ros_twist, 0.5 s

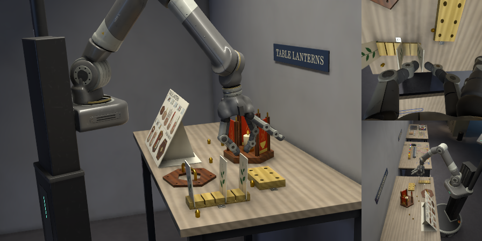R 382 -447 176, 12 -4 -99, 94 -31 12, 13, tips 0 -19 176, 30 124 157, 0 17 178, -30 125 157. Base. Camera -483 -1592 614, 48 85 -23, 86 -50 -6

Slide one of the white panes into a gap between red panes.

twist: {linear: {x: 0.010, y: -0.004, z: -0.049}, angular: {x: 0.00, y: 0.00, z: 0.00}}
gripper: {position: 0.013}
thumb: {thumb_x: 0.000, thumb_y: 0.000, thumb_z: 0.000}
index: {index_x: 0.000, index_y: 0.000, index_z: 0.000}
middle: {middle_x: 0.000, middle_y: 0.000, middle_z: 0.000}
ring: {ring_x: 0.000, ring_y: 0.000, ring_z: 0.000}
cmd_vel: {linear: {x: 0.000, y: 0.000}, angular: {z: 0.000}}
